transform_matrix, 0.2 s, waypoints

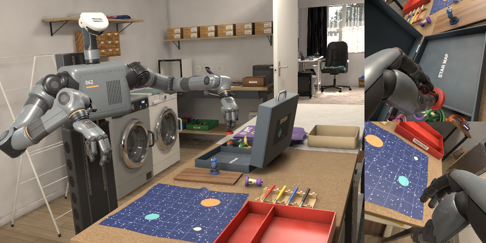R 561 -298 177, 0 -1 -100, 99 16 0, 46, tips 17 15 123, 26 78 125, 6 78 124, -13 40 67. L 406 462 137, 2 0 -100, -91 41 -1, 6, tips 16 -34 124, 24 -55 125, 6 -58 124, -13 -42 57. Base. Camera 1761 -885 546, -77 61 -19, 63 78 -5
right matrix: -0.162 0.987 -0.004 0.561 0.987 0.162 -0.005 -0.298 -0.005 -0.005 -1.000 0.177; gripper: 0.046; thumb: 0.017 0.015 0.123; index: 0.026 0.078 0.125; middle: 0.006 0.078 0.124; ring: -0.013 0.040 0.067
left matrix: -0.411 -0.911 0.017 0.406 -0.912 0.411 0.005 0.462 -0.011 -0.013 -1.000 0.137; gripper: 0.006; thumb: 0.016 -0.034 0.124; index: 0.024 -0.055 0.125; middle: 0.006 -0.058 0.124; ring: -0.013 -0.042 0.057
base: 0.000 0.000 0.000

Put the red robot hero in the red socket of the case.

right matrix: -0.162 0.987 -0.004 0.562 0.987 0.162 -0.007 -0.298 -0.006 -0.005 -1.000 0.177; ring: -0.013 0.041 0.066
left matrix: -0.395 -0.919 0.010 0.377 -0.919 0.395 0.008 0.506 -0.011 -0.006 -1.000 0.137; gripper: 0.000; thumb: 0.018 -0.045 0.121; index: 0.023 -0.048 0.122; middle: 0.006 -0.054 0.123; ring: -0.013 -0.042 0.056
